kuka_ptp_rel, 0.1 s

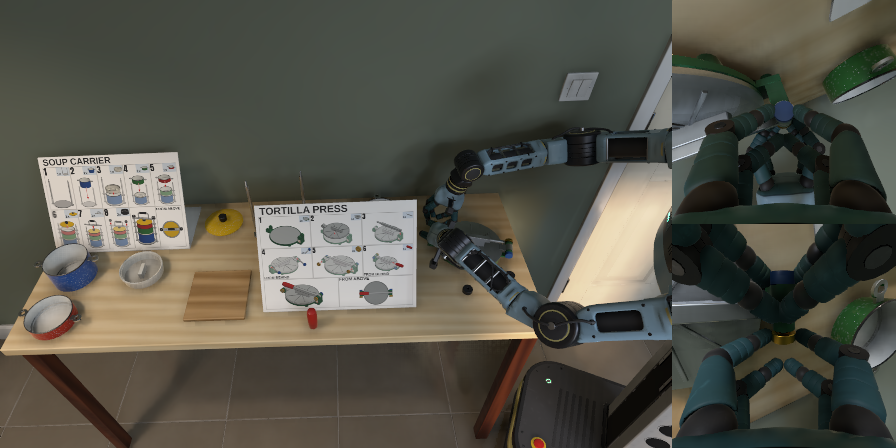R joints 61 21 -66 59 56 -69 24, 639 -139 63, 28 10 -95, 94 18 30, 22, tips 18 -19 130, 19 19 129, -19 8 128, -19 -9 128. L joints 44 4 -47 57 65 -43 -158, 622 -78 76, 38 -70 -60, 91 19 36, 15, tips 18 15 130, 19 -16 130, -19 -5 130, -19 4 130. Torso joints 739. Base. Camera 447 894 1080, 32 -63 -71, -90 -43 -4

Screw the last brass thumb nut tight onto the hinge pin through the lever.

R: PTP_REL {A1 -1.82, A2 2.47, A3 -0.31, A4 4.68, A5 -3.46, A6 3.11, A7 3.40}
R: GRIP(18.7)
L: GRIP(0.0)
